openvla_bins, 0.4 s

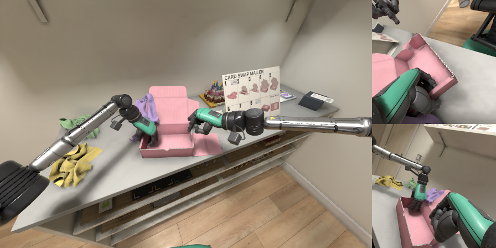R 17 22 488, -54 51 67, -66 -75 3, 0, tips 21 44 80, 17 48 125, 6 44 74, -10 40 66, -22 39 60. L -189 88 593, -26 72 64, -97 -20 -17, 24, tips 12 -25 124, 21 -63 125, 4 -64 125, -12 -64 122, -21 -42 51. Base. Head -6 33. Camera 490, 1 -75 -66

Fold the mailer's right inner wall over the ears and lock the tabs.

164 136 157 126 143 108 0 128 128 128 128 128 128 128 128 128 128 128 128 128 128 128 128 108 111 128 128 128 62 128 128 128 128 128 128 128 128 128 128 128 128 128 128 128 128 128 128 128 128
